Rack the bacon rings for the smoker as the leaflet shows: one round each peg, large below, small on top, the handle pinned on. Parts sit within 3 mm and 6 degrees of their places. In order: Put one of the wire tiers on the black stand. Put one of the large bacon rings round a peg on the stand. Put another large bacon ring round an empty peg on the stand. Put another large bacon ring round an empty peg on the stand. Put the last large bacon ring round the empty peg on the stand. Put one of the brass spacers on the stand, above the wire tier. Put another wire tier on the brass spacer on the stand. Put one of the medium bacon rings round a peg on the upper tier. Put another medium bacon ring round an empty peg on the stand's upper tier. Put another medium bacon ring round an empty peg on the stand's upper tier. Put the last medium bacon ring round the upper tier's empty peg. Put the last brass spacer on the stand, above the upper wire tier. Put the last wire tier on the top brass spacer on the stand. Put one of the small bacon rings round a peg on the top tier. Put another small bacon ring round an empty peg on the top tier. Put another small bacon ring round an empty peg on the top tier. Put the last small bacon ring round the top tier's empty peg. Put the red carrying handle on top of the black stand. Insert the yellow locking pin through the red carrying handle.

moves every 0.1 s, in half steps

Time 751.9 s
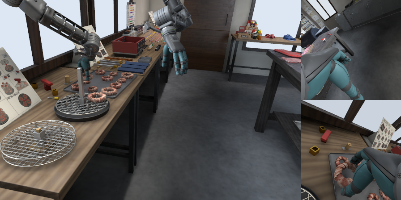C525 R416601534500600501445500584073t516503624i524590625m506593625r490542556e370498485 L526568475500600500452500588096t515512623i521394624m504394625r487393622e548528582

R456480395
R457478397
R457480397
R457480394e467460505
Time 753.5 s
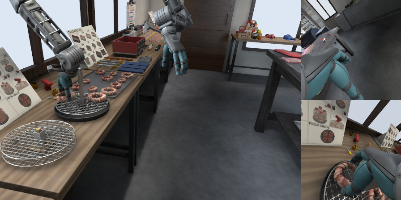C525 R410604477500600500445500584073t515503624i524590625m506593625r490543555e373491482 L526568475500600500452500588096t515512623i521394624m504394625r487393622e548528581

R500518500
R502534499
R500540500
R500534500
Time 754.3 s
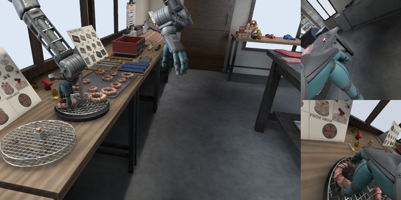C525 R411612477500600500445500584073t515503624i524590625m506593625r490543555e377497482 L526568475500600500452500588096t515512623i521394624m504394625r487393622e548528581

hold
hold
R497498499
hold
hold
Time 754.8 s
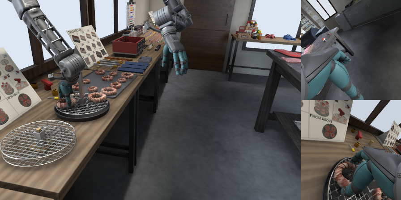C525 R410612477500600500445500584073t515503624i524590625m506593625r490543555e376496482 L526568475500600500452500588096t515512623i521394624m504394625r487393622e548528581

R500500500
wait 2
Rt500507501i500497501m500495500
R500502500t499500500i500499500m500499500
Rt500498500i500502500m500502500
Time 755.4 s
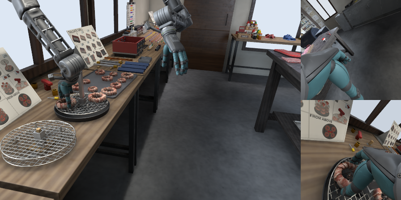C525 R410612477500600500445500584075t515502625i524590626m506593625r490543555e376497482 L526568475500600500452500588096t515512623i521394624m504394625r487393622e548528581

Rt500497500i500504500m500504500
hold
Ri500502500
R500496500t500494500i500507500m500505500r500499504
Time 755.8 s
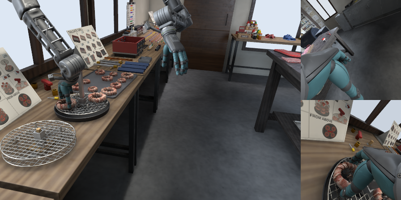C525 R410612477500600500445500584082t515499625i524594626m506597625r490543555e377497482 L526568475500600500452500588096t515512623i521394624m504394625r487393622e548528581

R498474501t500492499i500509499m500506500r500499505
R496446505t500493499r500499505
R484424520r500499506e448448500
R472418542i500501500r500499505e433442507
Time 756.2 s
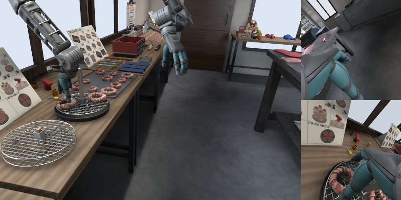C525 R409602478500600500445500584096t515491624i524603625m506603625r490541562e370491482 L526568475500600500452500588096t515512623i521394624m504394625r487393622e548528581

R467432571r500499504
R476456595
R500482607
R526502607
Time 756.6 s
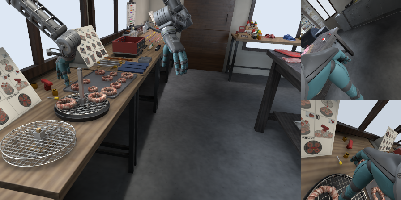C525 R405592496500600499445501584096t515490624i524604625m506603625r490540565e358484486 L526568475500600500452500588096t515512623i521394624m504394625r487393622e548528581

R549514602
R564520595e557536482
R578524583e577542479
R586528573500500500500
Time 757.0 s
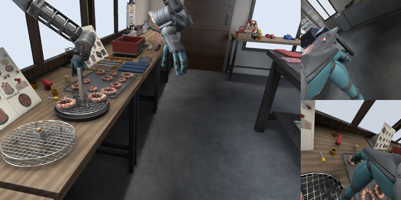C525 R415596514500600500445500584096t515490624i524604625m506603625r490540566e369491483 L526568475500600500452500588096t515512623i521394624m504394625r487393622e548528581

R590530568
R591528567
R590528565
R590530565e594550513
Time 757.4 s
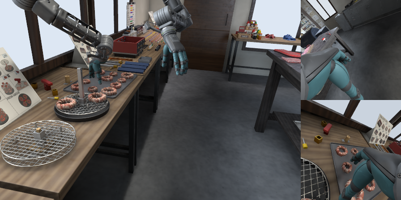C525 R436602529500600500445500584096t515490624i524604625m506603625r490540566e387503483 L526568475500600500452500588096t515512623i521394624m504394625r487393622e548528581

R588532567e597548521
R582532561e587546527
R556538542e561538527
R529540522
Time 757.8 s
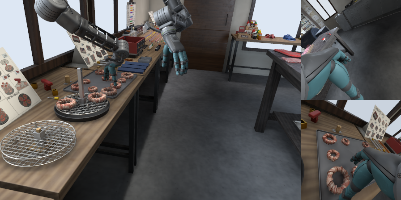C525 R451609541500600500445500584096t515490624i524604625m506603625r490540566e405512488 L526568475500600500452500588096t515512623i521394624m504394625r487393622e548528581

R509528506
hold
hold
hold
hold
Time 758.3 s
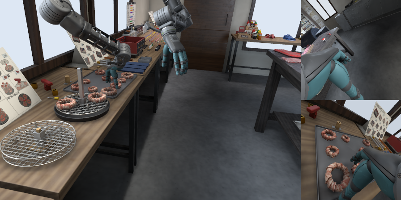C525 R453613542500600500445500584096t515490624i524604625m506603625r490540566e407514490 L526568475500600500452500588096t515512623i521394624m504394625r487393622e548528581

R505498523
R511496550
R519494581
R523492595
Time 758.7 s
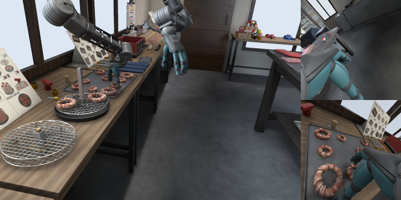C525 R455613551500600500445500584096t515490624i524604625m506603625r490540566e410517492 L526568475500600500452500588096t515512623i521394624m504394625r487393622e548528581

R526492602
R526492607
R526492607
R526490607e536538560
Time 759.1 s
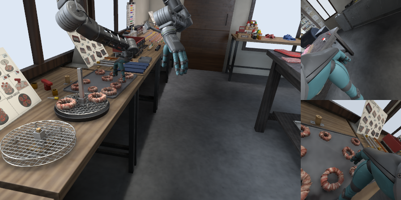C525 R460611570500600500445500584096t515490624i524604625m506603625r490540566e420523501 L526568475500600500452500588096t515512623i521394624m504394625r487393622e548528581

R525490605e532540565
R525490605
R530492605
R530492605e526536584
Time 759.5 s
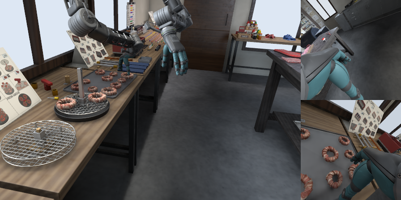C525 R467609594500600500445500584096t515490624i524603625m506603625r490540566e428530515 L526568475500600500452500588096t515512623i521394624m504394625r487393622e548528581

R527494604502500499500e502546602
R522498596e489546607
R516514566e486534588
R510528534e484522560
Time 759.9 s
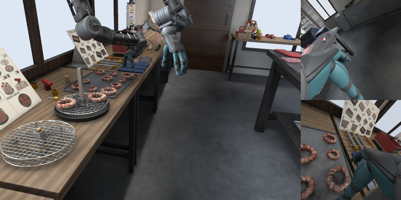C525 R471610613500600500445499584096t515490624i524604625m506603625r490540566e427539535 L526568475500600501452500588096t515512623i521394624m504394625r487393622e548528581

R502524511e489510531
hold
hold
hold
hold
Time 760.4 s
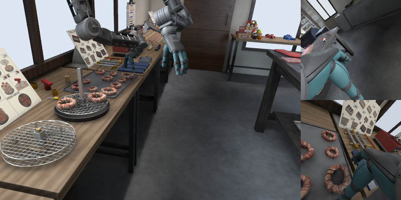C525 R471613615500600500445500584096t515490624i524604625m506603625r490540566e426540539 L526568475500600500452500588096t515512623i521394624m504394625r487393622e548528581

hold
R493510490e483508504
R486520483e467512507
R481532481e461514513
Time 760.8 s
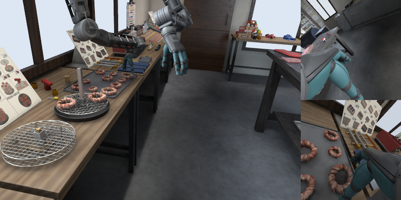C525 R470616612500600500445500584096t515490624i524604625m506603625r490540566e423542540 L526568475500600500452500588096t515512623i521394624m504394625r487393622e548528581

R485536484e466512517
R492534491e475510521
R495528496e487506520
R500516500
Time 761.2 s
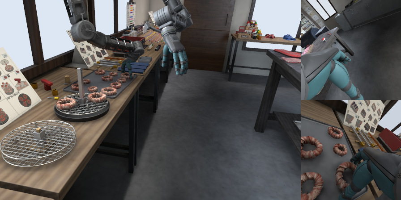C525 R468622611500600500445499584096t515490624i524604625m506603625r490540566e418544544 L526568475500600500452500588096t515512623i521394624m504394625r487393622e548528581

R502506499499500498500
hold
hold
Rt500508501i500493501m500494500
Rt500515501i500487500m500488500
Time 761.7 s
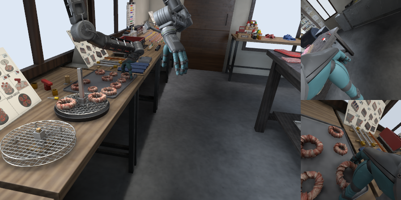C525 R468622611500600500445500584094t515492624i524601626m506602625r490540566e417544544 L526568475500600500452500588096t515512623i521394624m504394625r487393622e548528581

Ri500488500m500488500
Rt500507500i500494500m500488500
Rt500503501i499500501m500499500
Rt501510502i499498501m500499500r500500498
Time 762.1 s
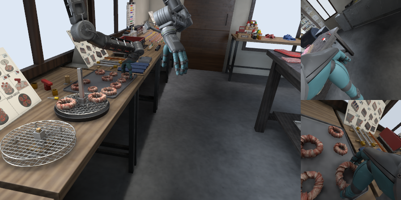C525 R468622611500600500445500584080t515497624i524594626m506592626r490540566e417544544 L526568475500600500452500588096t515512623i521394624m504394625r487393622e548528581

Rt501517502i499495501m500497500r500500497
Rt500516501m500494500
R498496501t500514501i500493501m500493500r500500497
R498478501t500513500r500500497e486504504
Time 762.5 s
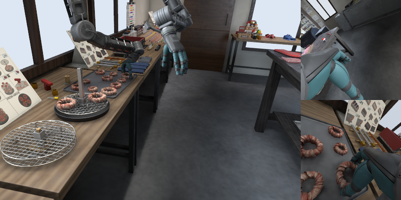C525 R468622611500600500445500584078t515501625i524595626m506594626r490540562e417544544 L526568475500600500452500588096t515512623i521394624m504394625r487393622e548528581

R502454499t500512500e480504506
R511428495500496500500r500500497e492502498
R522414486500488500500e512496490
R539422475500478500500e529494500
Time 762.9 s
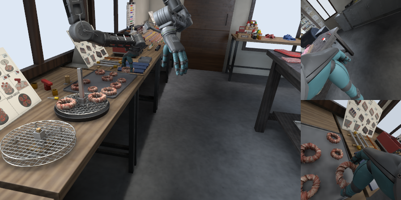C525 R470609609501600500442500582077t515502625i524594626m506594626r490540559e416544543 L526568475500600500452500588096t515512623i521394624m504394625r487393622e548528581

R547440470500472500500t500513500i500493500m500493499r500501498e544490509
R543460474498476501500e545490507
R532474479498482501500
R516488487t501514501r500501499
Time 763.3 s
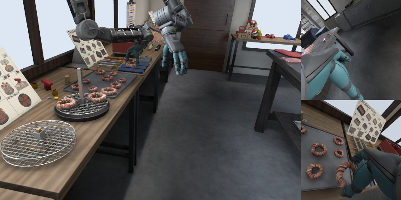C525 R478600604500600500430500571077t514501625i524593626m507593625r490541557e424542544 L526568475500600500452500588096t515512623i521394624m504394625r487393622e548528581

R505496497
hold
hold
B501499501
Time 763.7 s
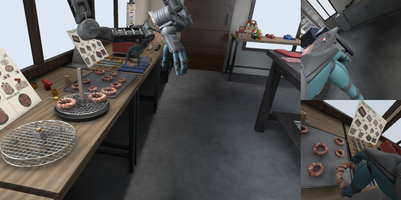C525 R479599604500600500429500570077t515501625i524593626m507593625r490542556e425542544 L526568475500600500452500588096t515512623i521394624m504394625r487393622e548528581

B504496506
B511491517
B520484530
B527476542
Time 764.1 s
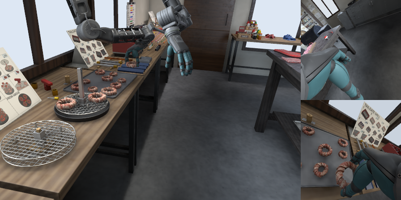C525 R477599599500600500425500566077t515501625i524593626m507593625r490542556e426542538 L532568473500600500447500585096t515512623i521394624m504394625r487393622e547528581

B533468552
B539461561
B542455569
B543449575
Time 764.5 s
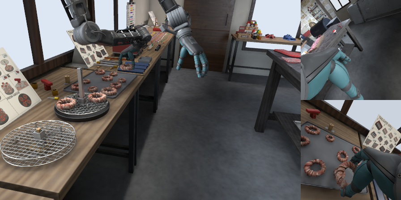C525 R469599581500600500414500551077t515501625i524593626m507593625r490542556e430542514 L546567467500600500432500574096t515512623i521394624m504394625r487393622e543528576

B542445578
B540442579
B536440578
B531441575
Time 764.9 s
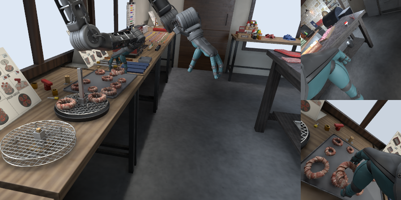C525 R459599558500600500405500531077t515501625i524593626m507593625r490542556e436542484 L559568464500600500418500557096t515512623i521394624m504394625r487393622e532528570

B526444570
B520449562
R501498502 B514456553
B510464543
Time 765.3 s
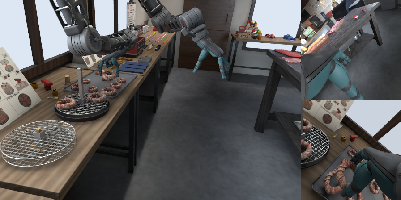C525 R450599540500600500401500514077t515501625i524593626m507593625r490542556e441542462 L564568465500600500409500542096t515512623i521394624m504394625r487393622e520528564

B507474532
B504484519
hold
hold
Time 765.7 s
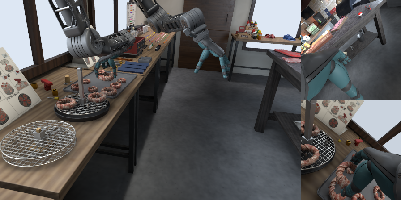C525 R447599535500600500400500509077t515501625i524593626m507593625r490542556e443542454 L565568465500600500407500537096t515512623i521394624m504394625r487393622e515528561

hold
hold
hold
hold
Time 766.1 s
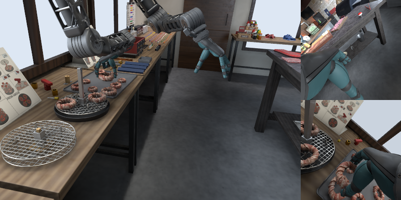C525 R448599535500600500400500509077t515501625i524593626m507593625r490542556e443542455 L565568465500600500407500537096t515512623i521394624m504394625r487393622e515528562

R488500489500492500500
R475500473500484500500
R460502457500476500500
R452502448500472500500e479508464
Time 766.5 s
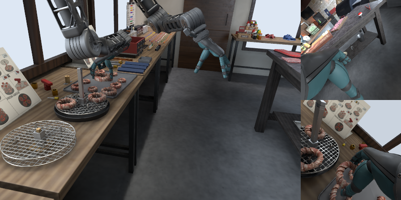C525 R442599529500600500400500497077t515501625i524593626m507593625r490542556e442542451 L565568465500600500407500537096t515512623i521394624m504394625r487393622e515528562

R445502445500468500500e474508464
R442502444500466500500
R444504443500466500500t502513500m499493500r500501500
R446504442498468501500
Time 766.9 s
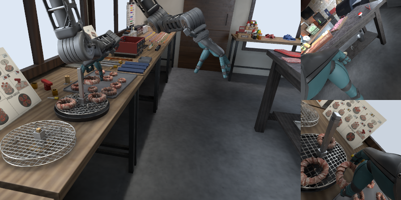C525 R430600517500600501404501473077t516501625i524593626m506593625r490543556e438543443 L565568465500600500407500537096t515512623i521394624m504394625r487393622e515528562

R445502441498468501500
R444502443500466500500
R447504444500468500500
R451506451498470501500
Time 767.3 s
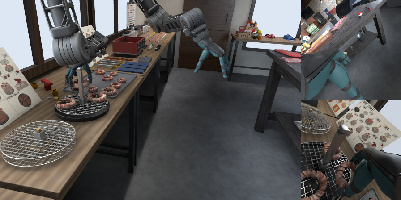C525 R419600506500600500412501452077t516501625i524593626m506593625r490543556e437543435 L565568465500600500407500537096t515512623i521394624m504394625r487393622e515528562

R465516465498480501500t499513501i499493501m500494500
R481526481500488500500
R493520493
hold
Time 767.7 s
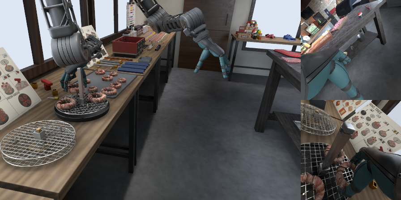C525 R415604502500600500416500445077t515501625i523593626m506593625r490543556e436543432 L565568465500600500407500537096t515512623i521394624m504394625r487393622e515528562

hold
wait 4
R499500503
hold
hold
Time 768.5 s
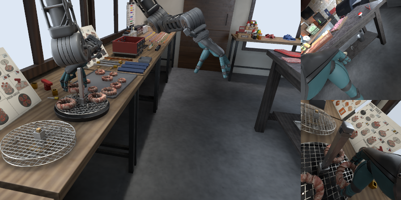C525 R415604502500600500416500445077t515501625i523593626m506593625r490543556e436543433 L565568465500600500407500537096t515512623i521394624m504394625r487393622e515528562

hold
R504518500
R509538499
R509544499
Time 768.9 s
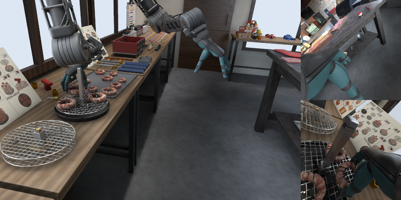C525 R416608502500600500416500445077t515501625i523593626m506593625r490543556e437543433 L565568465500600500407500537096t515512623i521394624m504394625r487393622e515528561

R504536500t499513500i500494500
R500522500
R500508500
hold
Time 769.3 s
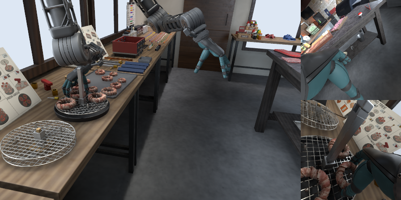C525 R417613502500600500416500445077t514501625i524593625m506593625r490543556e436543434 L565568465500600500407500537096t515512623i521394624m504394625r487393622e515528562

hold
R500500500t500507500i500497500m500497500
R500502500t501500500i500500501m500499500
Rt500498500i500502500m500502500
Rt500496500i500504500m500504500
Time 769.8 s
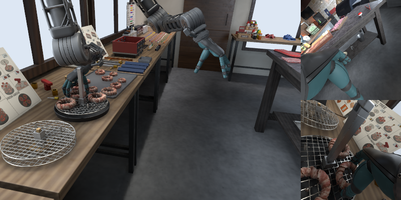C525 R417613502500600500416500445080t514499624i524595626m506594625r490543556e437543434 L565568465500600500407500537096t515512623i521394624m504394625r487393622e515528562

hold
Ri500502500
R500496500t500495500i500504500m500506500r500498504
R500476500t501494500i500505500m500506500r500497506
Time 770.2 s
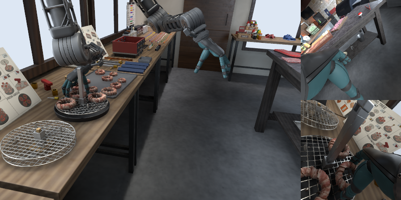C525 R417613502500600500416500445086t514496624i524598625m506597625r490543556e437543434 L565568465500600500407500537096t515512623i521394624m504394625r487393622e515528562

R503452501500502500500i500504500m500505500r500497507
R511442510500512500500i500502500r500499506
R519448519498522501500
R526470526498530501500
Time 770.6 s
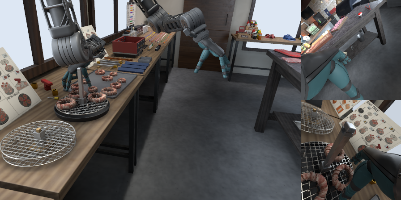C525 R419603504500600500412500452096t515491624i524602625m506603625r490540565e437543433 L565568465500600500407500537096t515512623i521394624m504394625r487393622e515528562

R530492531500534500500e485506507
R531506533500536500500r500500501
R528508532500538500500
R531506533500538500500
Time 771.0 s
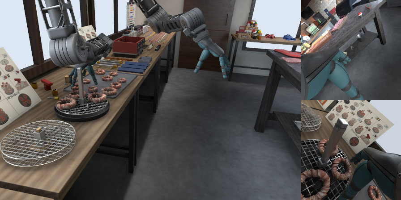C525 R425602510500600500403500476096t515491624i524602626m506603625r490540566e434544435 L565568465500600500407500537096t515512623i521394624m504394625r487393622e515528562

R532506531500536500500
R531506533500536500500
R530506531500536500500
R530506531500536500500
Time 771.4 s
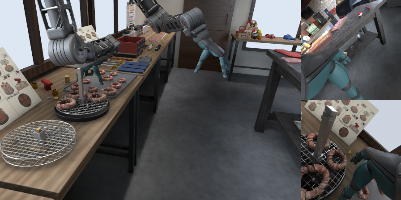C525 R431604517500600499400500502096t515491624i524602626m506603625r490540566e433544437 L565568465500600500407500537096t515512623i521394624m504394625r487393622e515528562

R531506533500536500500
R531506533502538499500
R531504533502538499500
R531506530500536500500
